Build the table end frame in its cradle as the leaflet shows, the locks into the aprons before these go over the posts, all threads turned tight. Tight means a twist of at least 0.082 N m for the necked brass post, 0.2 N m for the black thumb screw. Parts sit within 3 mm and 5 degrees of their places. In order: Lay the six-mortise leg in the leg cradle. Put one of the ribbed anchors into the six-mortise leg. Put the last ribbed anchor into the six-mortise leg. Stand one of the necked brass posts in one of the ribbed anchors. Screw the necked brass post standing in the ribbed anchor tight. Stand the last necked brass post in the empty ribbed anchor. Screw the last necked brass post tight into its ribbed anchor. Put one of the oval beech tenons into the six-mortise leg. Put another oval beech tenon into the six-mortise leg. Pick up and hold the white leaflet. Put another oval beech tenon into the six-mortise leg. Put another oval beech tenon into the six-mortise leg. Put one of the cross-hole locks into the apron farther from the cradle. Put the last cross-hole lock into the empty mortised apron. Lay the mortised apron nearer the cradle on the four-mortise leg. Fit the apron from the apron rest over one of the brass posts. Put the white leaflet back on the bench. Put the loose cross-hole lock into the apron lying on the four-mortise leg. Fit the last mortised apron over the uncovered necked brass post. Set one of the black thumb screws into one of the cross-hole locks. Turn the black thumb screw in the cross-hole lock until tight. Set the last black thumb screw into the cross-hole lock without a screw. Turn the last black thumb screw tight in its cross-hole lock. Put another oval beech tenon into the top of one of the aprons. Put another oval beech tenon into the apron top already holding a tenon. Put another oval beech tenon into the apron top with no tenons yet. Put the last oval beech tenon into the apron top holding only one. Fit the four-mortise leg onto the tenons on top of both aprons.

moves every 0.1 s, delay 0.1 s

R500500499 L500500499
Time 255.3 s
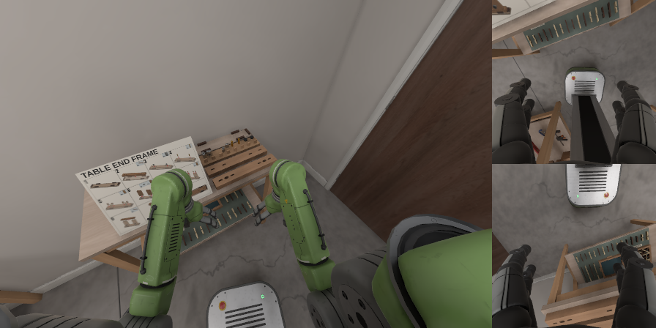C548 R529647318500600500402500482126t518426647i518574647m482574647r482426647e550612250 L455647309500600500598500518126t518574647i518426647m482426647r482574647e452612237

B504501505
B513505517
B526510533
B538515548
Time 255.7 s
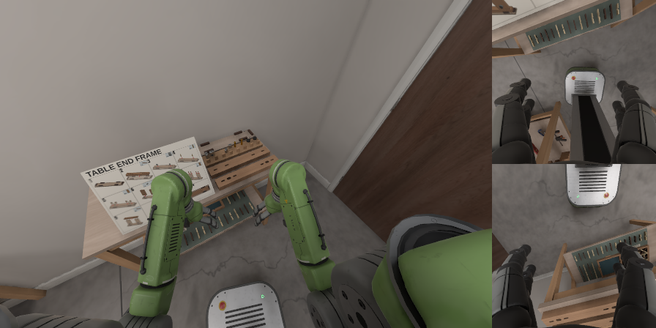C548 R528647319500600501402500482126t518426647i518574647m482574647r482426647e549613250 L455647309500600501598500518126t518574647i518426647m482426647r482574647e451613238

B548518560
B553521567
B554522568
B550521563
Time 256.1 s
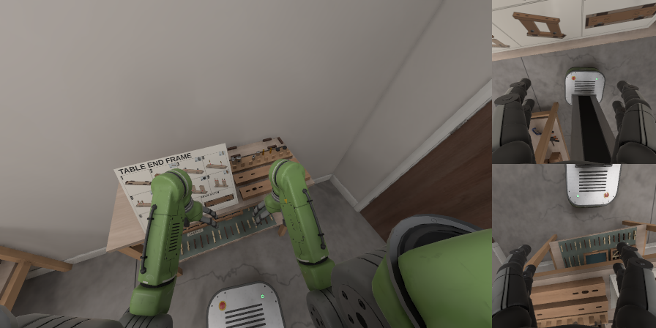C549 R529647318500600500402500482126t518426647i518574647m482574647r482426647e551612245 L455647309500600500598500518126t518574647i518426647m482426647r482574647e453612235

B543517555
B532513543
R502498495 B521508527
B508503511
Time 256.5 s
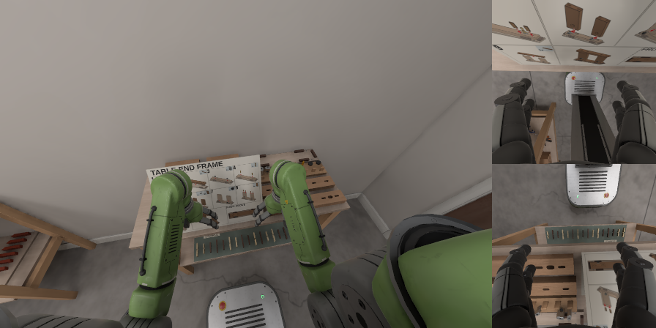C549 R530647317500600500402500482126t518426647i518574647m482574647r482426647e552612246 L456647307500600500598500518126t518574647i518426647m482426647r482574647e454612234

hold
hold
hold
L499500502
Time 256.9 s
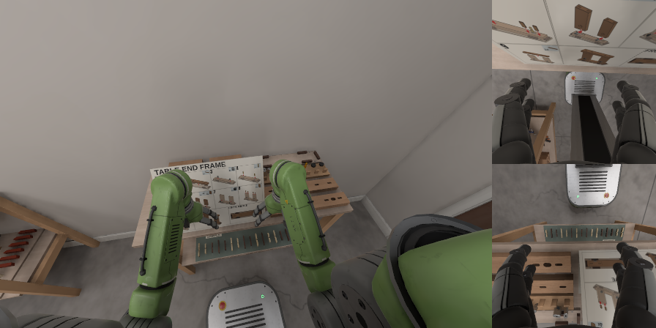C548 R529647318500600500402500482126t518426647i518574647m482574647r482426647e549612250 L455647309500600500598500518126t518574647i518426647m482426647r482574647e451612237

hold
hold
hold
hold
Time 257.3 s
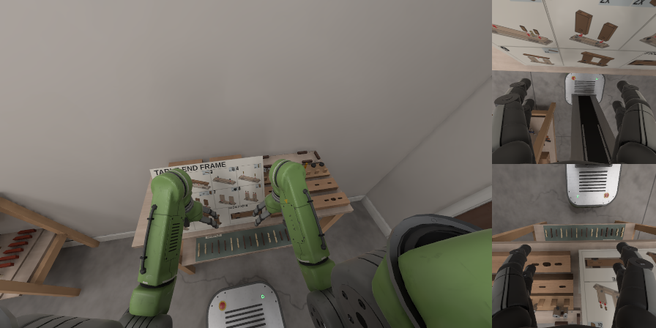C548 R529647318500600500402500482126t518426647i518574647m482574647r482426647e550612249 L456647309500600500598500518126t518574647i518426647m482426647r482574647e452612237

R505499506505501498500t500501500i500499500m500499500r500501500
R510499516511503497500t500507500i500494500m500494500r500506500
R516502530515509496500t500512500i500488500m500488500r500512500
R522505540516517496500t500511500i500489500m500489500r500511500e496525513
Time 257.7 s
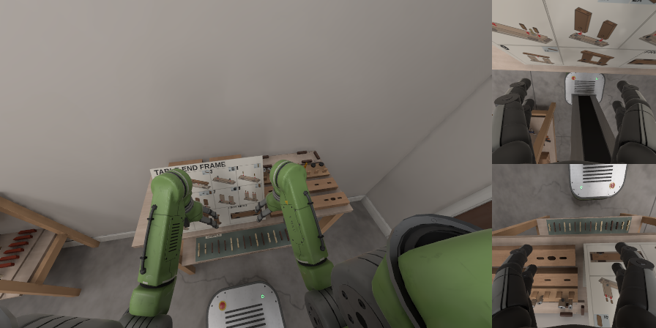C548 R531647323503599510401504485123t518430647i518570647m482570647r482430647e550616250 L455647309500600500598500518126t518574647i518426647m482426647r482574647e452612237

R530505540513527500500t500509499i500489499m500489499r500511499
R538503533510535504500t500506500i500489500m500489500r500511500
R547500521508538505500t500505500i500489500m500489500r500511500
R553501512508538504500t500505500i500488500m500488500r500512500
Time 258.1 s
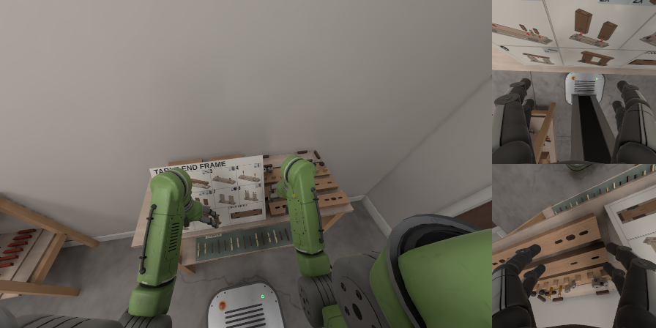C548 R545648339509597523403502526097t518442647i518555647m482555647r482445647e548624256 L455646309500600500598500518126t518574647i518426647m482426647r482574647e452612237

R554503512509537502500t500507500i500489500m500489500r500511500
R551506517508536501500t500508500i500496500m500496500r500504500
R541507516505536507500t500508500i500495500m500495500r500504500
R531507511502537515500t500509500i500497500m500497500r500503500
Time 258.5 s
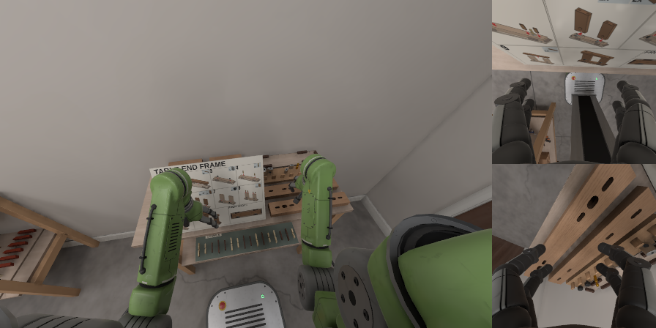C548 R566650346517595526429493570078t518451647i518545647m482545647r482455647e549630262 L455646309500600500598500518126t518574647i518426647m482426647r482574647e452612237

R521506505500535520500t500504500i500488499m500488499r500512499
R513506500499531521500t500498500i500499500m500499500r500502500e510495511
R507506497499522517500t500502500r500499500e507496504
R503506497499514511500e504499501
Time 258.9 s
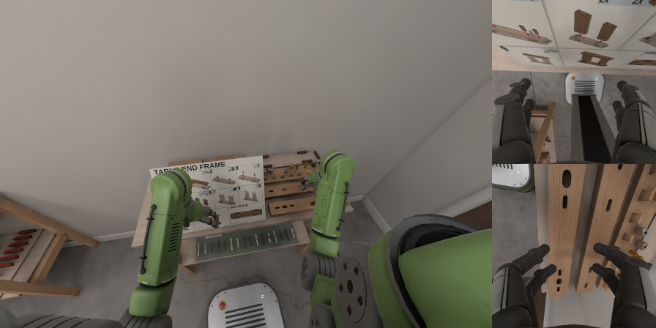C548 R573654347501598521473480594068t518455647i518538647m482538647r482462647e553630269 L455647309500600500598500518126t518574647i518426647m482426647r482574647e452612236

R500505497500506505500e502501499
Rt500501500
hold
R499499500500500500500
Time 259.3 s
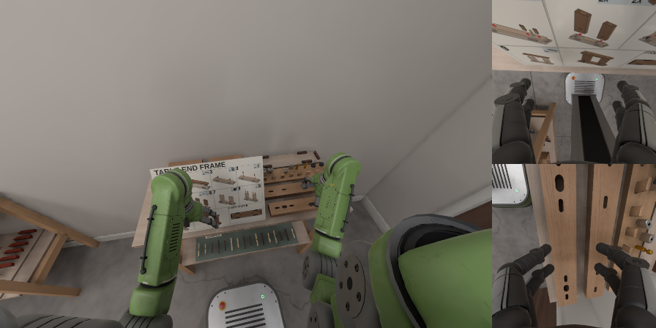C548 R574656347496598521482479596068t518458647i518542647m482542647r482458647e554630269 L455647309500600500598500518126t518574647i518426647m482426647r482574647e452613237

hold
R500499499
hold
hold
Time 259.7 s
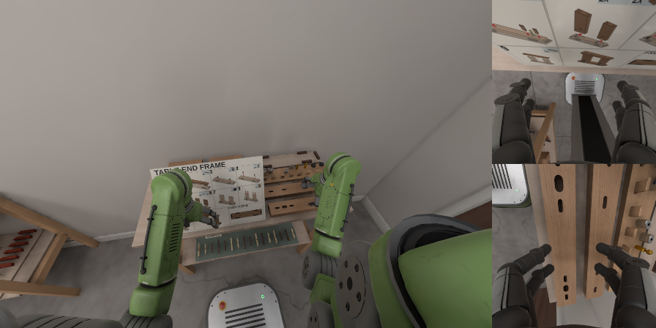C548 R573656347496598520482479596068t518458647i518542647m482542647r482458647e554630270 L455647309500600500598500518126t518574647i518426647m482426647r482574647e452612237

R499499498
hold
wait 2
R501505497
R503512495
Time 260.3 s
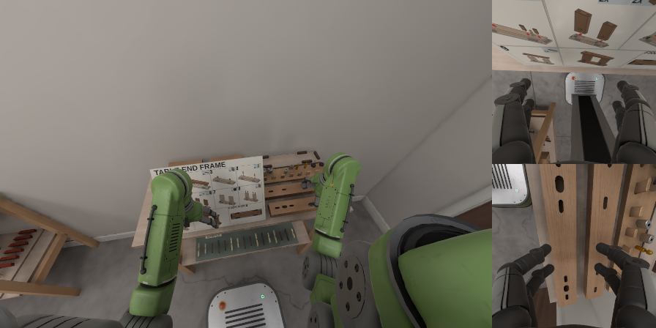C548 R573656347496598520482479596068t518458647i518542647m482542647r482458647e554630269 L455647309500600500598500518126t518574647i518426647m482426647r482574647e452612237

R504520493500501500500
R505523493
R503526494
R501525497
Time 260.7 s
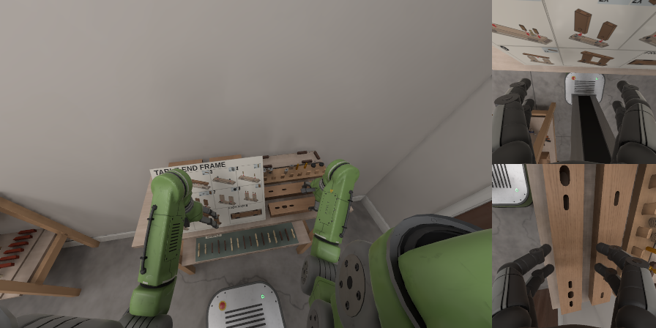C548 R575663345496598520483479596068t518458647i518542647m482542647r482458647e553634266 L455647309500600500598500518126t518574647i518426647m482426647r482574647e452612237

R500521499
R500514499
R500507499
hold
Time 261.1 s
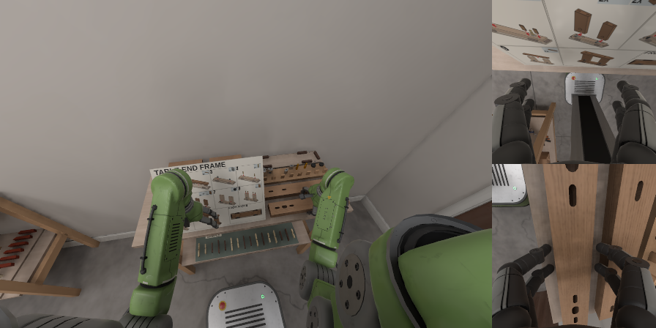C548 R575672344496598520483479596068t518458647i518542647m482542647r482458647e553637264 L455647309500600500598500518126t518574647i518426647m482426647r482574647e452612237

hold
hold
Rt500505500i500495500m500495500r500505500 Lt500494500i500506500m500506500r500494500
Lt500489500i500511500m500511500r500489500
Rt500505500i500495500m500495500r500505500 Lt500488500i500512500m500512500r500488500
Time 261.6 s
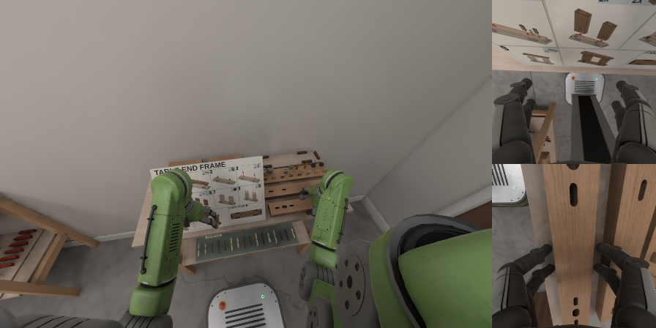C548 R575673345496598520483479596064t518460647i518540647m482540647r482460647e553637264 L455647309500600500598500518125t518571647i518429647m482430647r482571647e452612237

Rt500505500i500495500m500495500r500505500 Lt500491500i500511500m500511500r500489500
Rt500501500i500495500m500495500r500505500 Lt500494500i500511500m500511500r500489500
Ri500499500m500495500r500500499 Lt500495500i500511500m500511500r500489500
Rt500512498i500484497m500484497r500516497 Lt500495500i500511500m500511500r500489500
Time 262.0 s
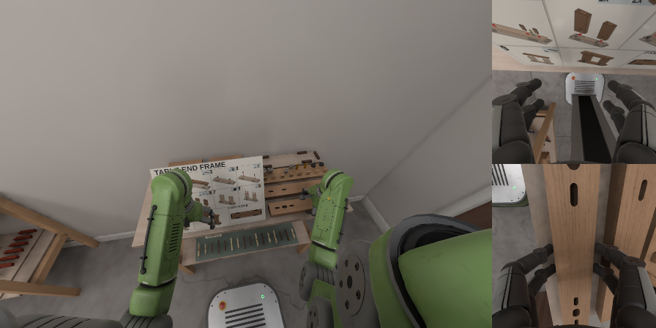C548 R575673344496598520483479596057t518463647i518536647m482536647r482463647e552637264 L455647309500600500598500518099t518559647i518444647m482444647r482556647e452612237

Rt500525493i500467490m500468490r500533490 Lt500493500i500511500m500511500r500489500
Rt500534488i500455481m500456481r500546482 Lt500492500i500511500m500511500r500489500
Lt500492500i500511500m500511500r500489500
Ri500457482m500457482 Lt500492500i500512500m500512500r500488500
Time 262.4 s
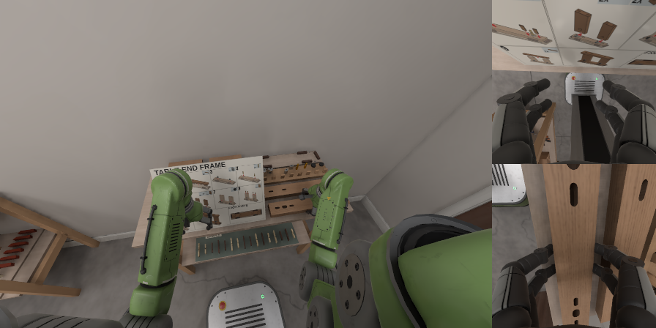C548 R575673344496598520483480596053t518465646i518534646m482534646r482465646e553637264 L455647309500600500598500518077t518550647i518457647m482457647r482543647e452612237

Rt500531489 Lt500491500i500512500m500512500r500488500
Lt500491500i500512500m500512500r500488500
Lt500490500i500512500m500512500r500488500
Lt500488500i500506500m500506500r500494500
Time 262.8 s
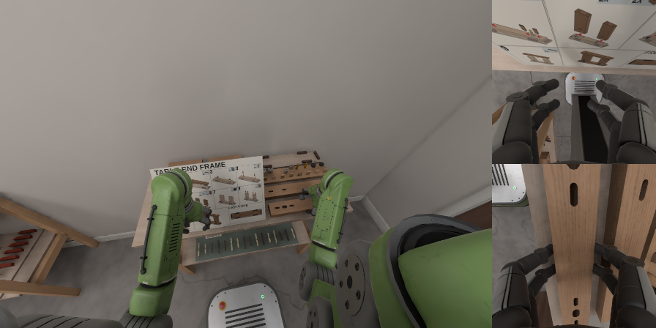C548 R575673344496598520483480596052t518466646i518534646m482534646r482465646e553637264 L455647309500600500598500518053t518539647i518471647m482471647r482529647e452612237

Lt500488500i500505500m500505500r500495500
Lt500491500i500502500m500502500r500498500
Lt500493498i500513496m500513496r500486496
Lt500497500i500501500m500501500r500499500
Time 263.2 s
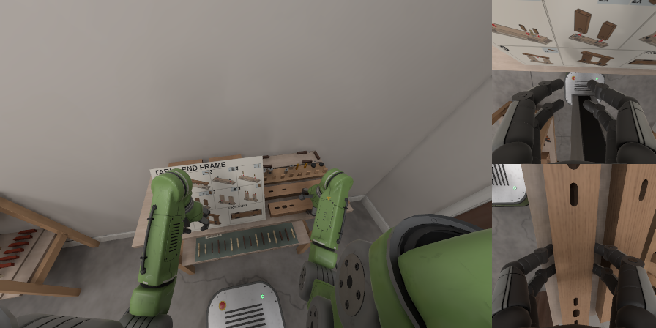C548 R575673344496598520483480596052t518466646i518534646m482534646r482465646e552637264 L455647309500600500598500518033t518526647i518477647m482477647r482523647e452612237

Lt500495498i500506498m500506498r500494498
R500498499 L496494506505500501500t500498501i500495502m500495502r500506502
R500496499 L490485519513501502500i500496501m500496501r500504501
R500492499 L483475530519501503500
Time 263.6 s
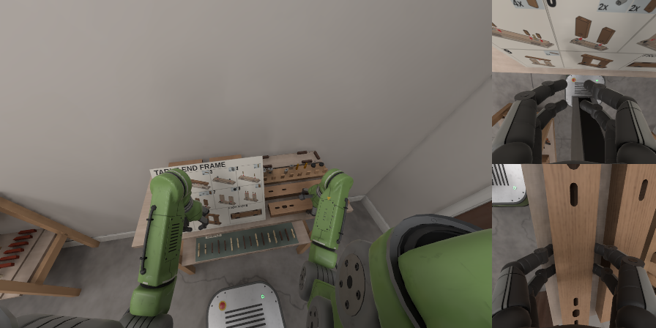C548 R575673344496598520483480596052t518466646i518534646m482534646r482465646e552637264 L454646311499600505598500518025t518522646i518481646m482481646r482519646e452613237

R499488499 L476469535522501504500e499512511
R500479503502501500500 L470465533521500504500
R501466510505502501500 L466461525519499503500
R500455521508505503500 L461458515516498502500
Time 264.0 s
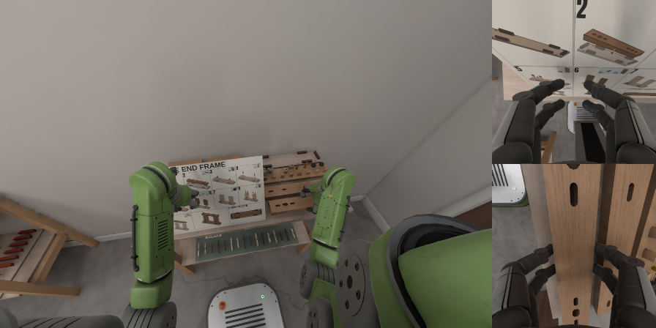C548 R575667345496597522484478596052t518466646i518534646m482534646r482465646e553636264 L444633325494594533598500518028t518522647i518478647m482478647r482522647e451618241

R496451531507509506500 L458458504512498502500
R489452537505510506500 L454461499509496503500
R480454538503507505500 L452465500509494504500
R471458535503501500500 L450469505510492506500
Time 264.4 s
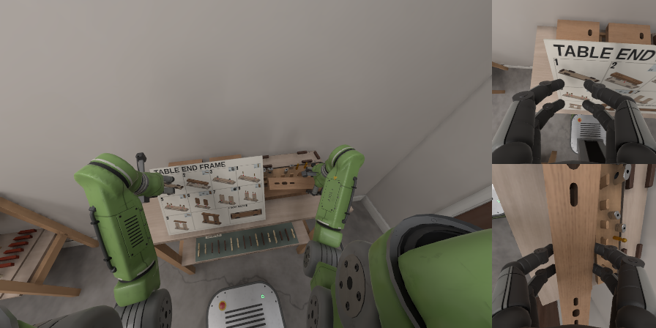C548 R572648359493595531497469595052t518466646i518534646m482534646r482465646e556631276 L426616328490587547598500522029t518522647i518478647m482478647r482522647e449615245

R462461532504493493500 L448472510511489507500
R454467528505487489500 L448475512513486506500
R448471524505484487500 L450476511514483504500
R446477519501488491500 L458479507513482501500
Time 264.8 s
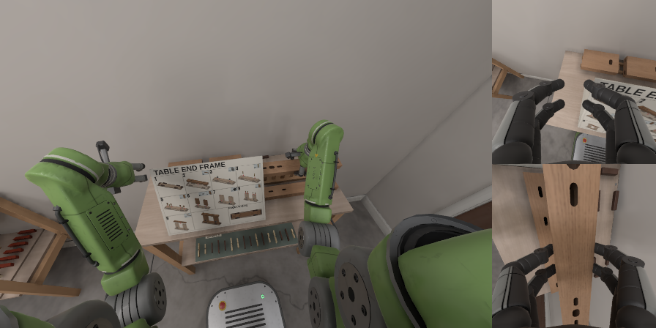C549 R556634372498594535483466592052t518466646i518534646m482534646r482465646e553623289 L405604332474577558593503537029t518522647i518478647m482478647r482522647e443615251

R445483512493495498500 L470486500511483498500
R454487505489502504500 L484493496507488497500
R469490500490506506500 L494497497503494498500
R484494498493506506500
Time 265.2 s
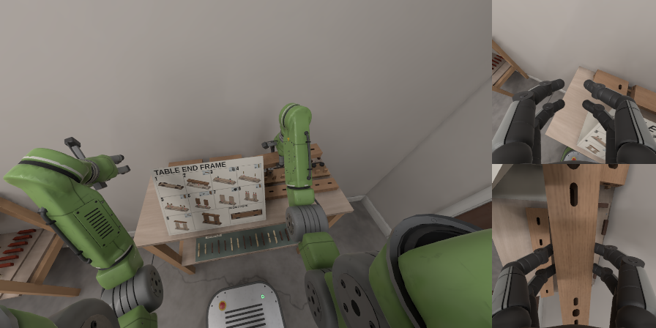C549 R536628377499597525477475594052t518466646i518534646m482534646r482465646e545613297 L394599333464571561583494555029t518522647i518478647m482478647r482522647e440617255

R495496497
hold
R501498498
hold
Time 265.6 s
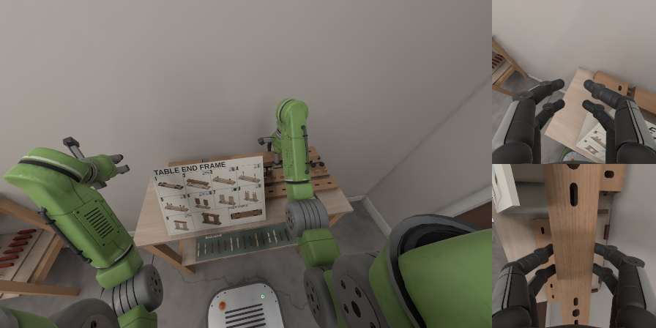C549 R533627376496598521482479596052t518466646i518534646m482534646r482465646e543608299 L393599333464571561583494556029t518522647i518478647m482478647r482522647e439617256

Re500488496
Re500488496
Re500488496 L500499497
Re500488496
hold
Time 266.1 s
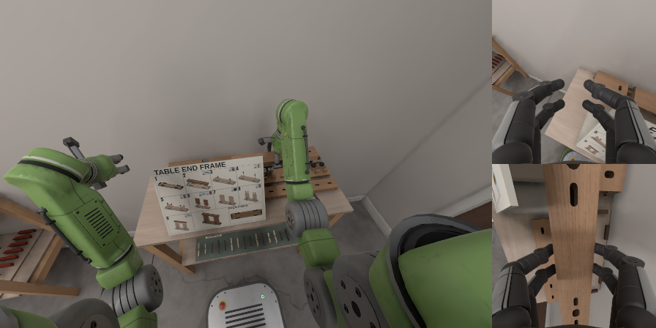C549 R533628376496598521482479596052t518466646i518534646m482534646r482465646e543609299 L393599333464571561583494556029t518522647i518478647m482478647r482522647e439617255

hold
hold
B506493500
B515482500
B525470500
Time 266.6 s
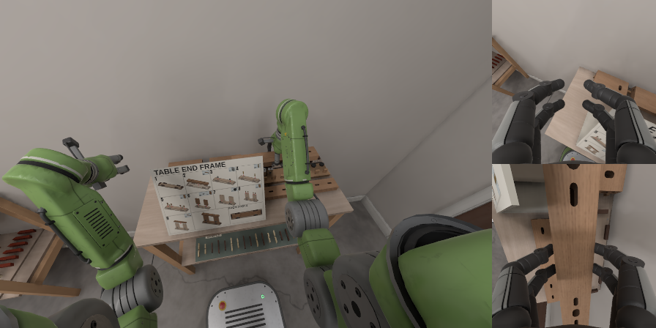C548 R534627377496598521482479596052t518466646i518534646m482534646r482465646e544609300 L394599333464571561583494556029t518522647i518478647m482478647r482522647e440617256

B533462499
B538456499
B538455499
B534459500
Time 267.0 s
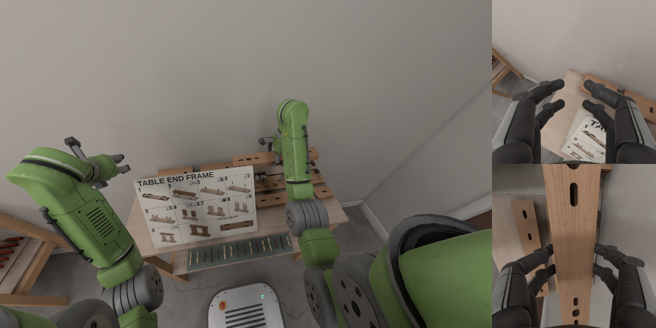C548 R534628377496598521482479596052t518466646i518534646m482534646r482465646e544609300 L394599334464571561583494555029t518522647i518478647m482478647r482522647e440617256

B527468500
B518479500
hold
hold
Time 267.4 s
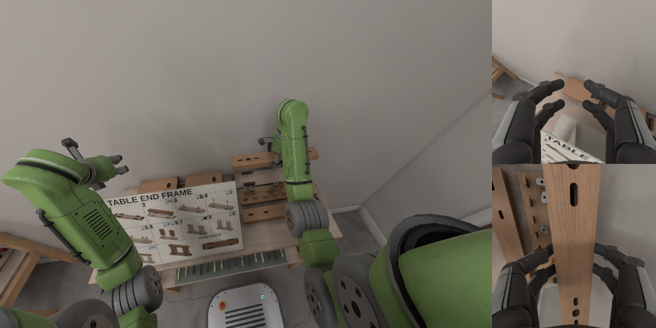C549 R532628375496598521482479596052t518466646i518534646m482534646r482465646e541608296 L393599332464571561583495556029t518522647i518478647m482478647r482522647e437617253

hold
hold
hold
hold
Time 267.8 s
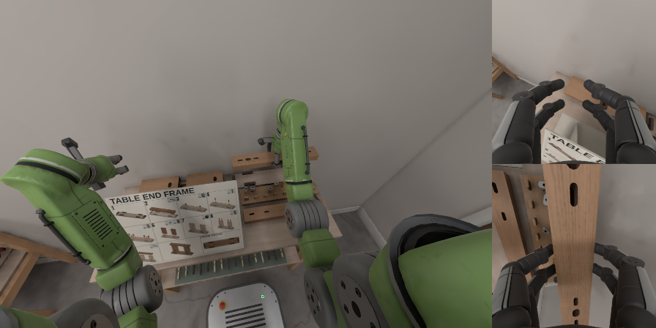C548 R534627376496598521482478596052t518466646i518534646m482534646r482465646e544609300 L394599333464571561583494556029t518522647i518478647m482478647r482522647e440617257

hold
hold
hold
hold
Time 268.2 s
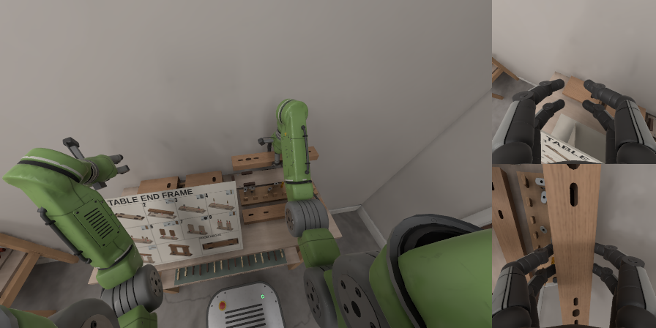C549 R533628376496598521482479596052t518466646i518534646m482534646r482465646e543609298 L393599333464571561583495556029t518522647i518478647m482478647r482522647e439617255

R500497498501499499500
R501496500503496495500
R502496502505492490500e494502496
R504506501508491487500e493510487
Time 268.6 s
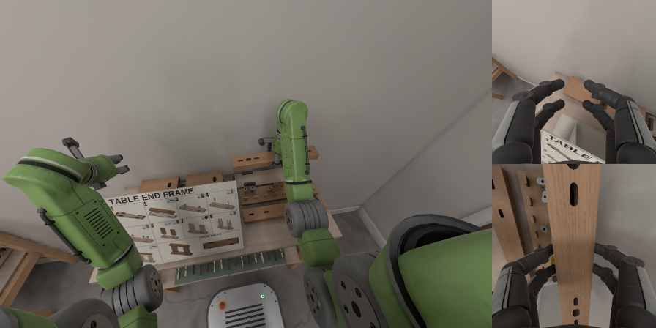C548 R534627377498597523479477595052t518466646i518534646m482534646r482465646e543609299 L393599333464571561583494556029t518522647i518478647m482478647r482522647e439617256

R505518499509493489500
R504532493503502501500
R503540489496510512500
R504547487493509512500
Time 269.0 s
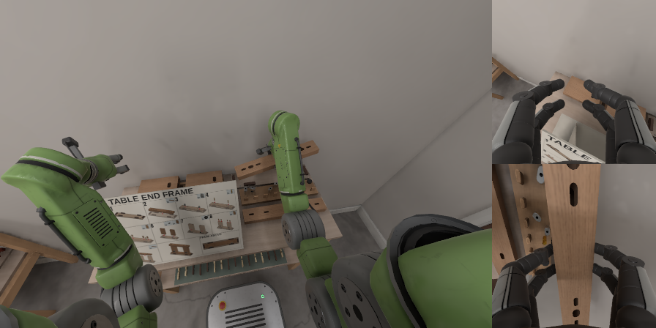C548 R535634377507595531470472591052t518466646i518534646m482534646r482465646e542616293 L394599333464571561583494556029t518522647i518478647m482478647r482522647e439617256

R503545489494503506500e506518488
R501534495496501503500
R499521500497502503500
R499509501
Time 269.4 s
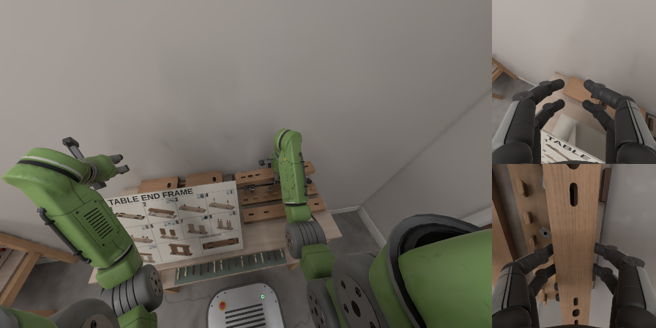C549 R536653373498597522480478595052t518466646i518534646m482534646r482465646e544624289 L393599333464571561583494556029t518522647i518478647m482478647r482522647e439617255

R500501500500501501500
hold
hold
hold
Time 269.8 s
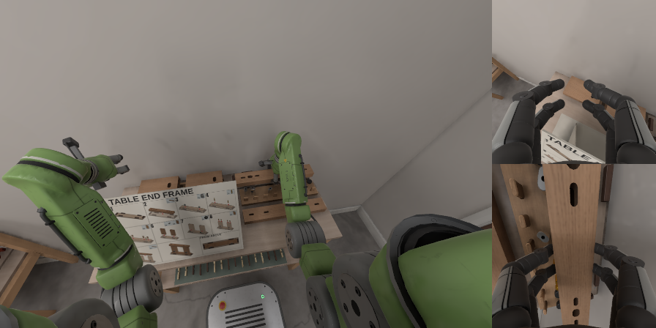C549 R536655374497598521483478596052t518466646i518534646m482534646r482465646e545625290 L393599333464571561583494556029t518522647i518478647m482478647r482522647e439617255

hold
R499500504501500501500
R498503511502500501500
R497505518504500502500
R496506521506500502500
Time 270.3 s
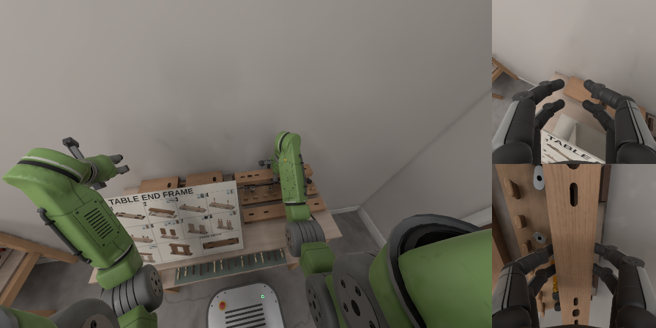C548 R535656376496597522483477596052t518466646i518534646m482534646r482465646e545625291 L393599333464571561583494556029t518522647i518478647m482478647r482522647e439617256

R496509520507500502500
R497511516507500502500
R498513508506500502500
R500513501505500502500
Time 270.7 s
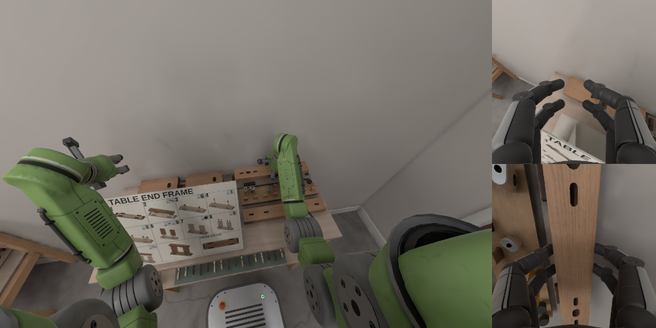C549 R533661385493595530483469594052t518466646i518534646m482534646r482465646e545627293 L393599333464571561583494556029t518522647i518478647m482478647r482522647e439617255

R502509497
R504502496
R503498497499500500500
R502499498498500499500
